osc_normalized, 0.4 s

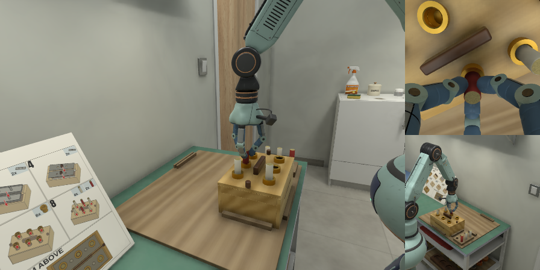R 389 189 149, 1 -1 -100, 69 73 0, 13, tips 0 -14 146, 13 7 146, -13 7 146. Base. Camera 42 701 399, 68 -66 -30, -71 -71 -5

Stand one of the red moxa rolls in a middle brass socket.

[0.002, 0.000, 0.009, 0.000, 0.000, 0.000, 0.74, 0.000, -0.066, 0.024, 0.077, 0.045, 0.032, -0.084, 0.040, 0.036, 0.000, 0.000, 0.000]
